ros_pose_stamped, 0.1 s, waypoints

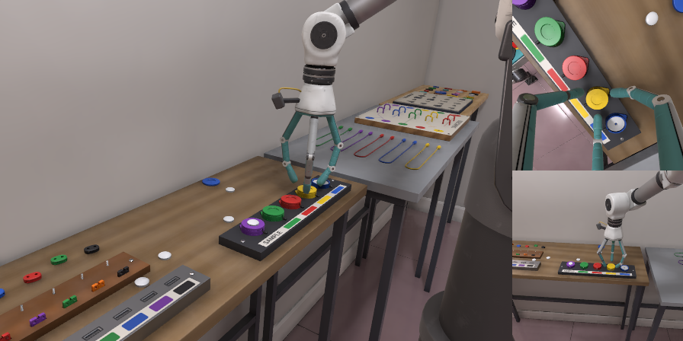R 383 -411 45, 0 0 -100, 44 -90 0, 49, tips 0 -32 200, 26 15 200, -26 15 200. Base. Camera 20 338 374, 51 -78 -35, -82 -56 6
pose: {position: {x: 0.3825, y: -0.4107, z: 0.0448}, orientation: {x: -0.974, y: -0.228, z: -0.001, w: 0.001}}
gripper: {position: 0.0487}
thumb: {thumb_x: 0.0000, thumb_y: -0.0322, thumb_z: 0.1999}
index: {index_x: 0.0260, index_y: 0.0153, index_z: 0.1998}
middle: {middle_x: -0.0258, middle_y: 0.0152, middle_z: 0.1998}
base: {forward: 0.0000, left: 0.0000, turn_left: 0.000}

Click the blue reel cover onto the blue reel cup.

pose: {position: {x: 0.4024, y: -0.4048, z: 0.0611}, orientation: {x: -0.998, y: -0.054, z: -0.017, w: 0.002}}
gripper: {position: 0.0462}
thumb: {thumb_x: 0.0000, thumb_y: -0.0301, thumb_z: 0.1999}
index: {index_x: 0.0256, index_y: 0.0152, index_z: 0.1997}
middle: {middle_x: -0.0264, middle_y: 0.0152, middle_z: 0.1996}
base: {forward: -0.0003, left: -0.0006, turn_left: 0.000}
